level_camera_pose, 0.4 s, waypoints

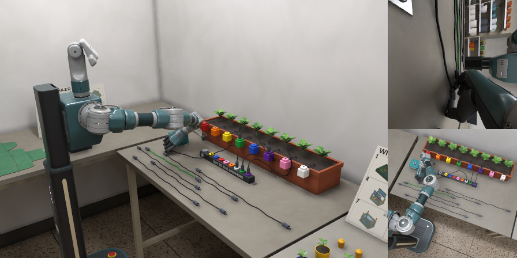R -173 835 1896, -62 74 26, -41 -2 -91, 13, tips 16 27 106, 17 67 108, 7 44 74, -10 41 66, -22 39 60. Base. Camera 836, -1 35 94, 100 4 0
R457709724438574526459498409013t500500500i500500500m500500500r500500500l500500500 B500500500

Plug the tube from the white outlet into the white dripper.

R457709724438574527459498409006t501503500i501492500m500500499l500500499
